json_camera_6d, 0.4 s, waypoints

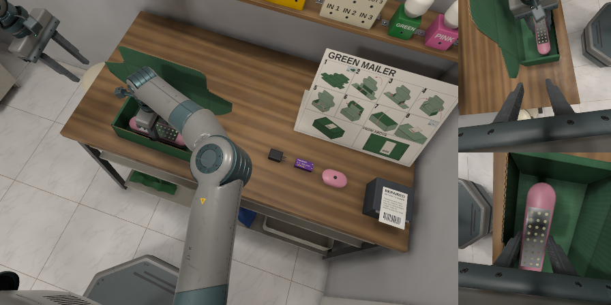R -232 -72 1003, -5 41 91, 34 -85 40, 53. L -437 -242 862, 33 35 88, -34 91 -24, 50. Base. Camera 1659, 5 -41 -91
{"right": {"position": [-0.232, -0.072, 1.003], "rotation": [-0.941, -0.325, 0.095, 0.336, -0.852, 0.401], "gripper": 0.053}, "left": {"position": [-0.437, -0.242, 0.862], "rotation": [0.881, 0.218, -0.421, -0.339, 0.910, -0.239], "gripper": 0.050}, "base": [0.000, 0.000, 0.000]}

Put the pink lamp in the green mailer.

{"right": {"position": [-0.233, -0.063, 1.023], "rotation": [-0.941, -0.326, 0.095, 0.336, -0.852, 0.401], "gripper": 0.063}, "left": {"position": [-0.437, -0.242, 0.863], "rotation": [0.881, 0.219, -0.419, -0.339, 0.911, -0.236], "gripper": 0.050}, "base": [0.000, 0.000, 0.001]}
